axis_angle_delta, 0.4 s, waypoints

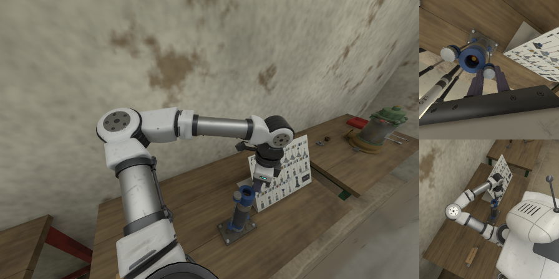R 433 -316 312, 0 0 -100, 66 -75 0, 25. Base. Camera 247 -38 735, 71 -35 -61, -44 -90 0

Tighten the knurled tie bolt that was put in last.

position: 0.0 -0.1 -0.1; rotation: 0.00 0.00 -1.00 33.6; gripper: 0.0
base: 0.0 0.0 0.0
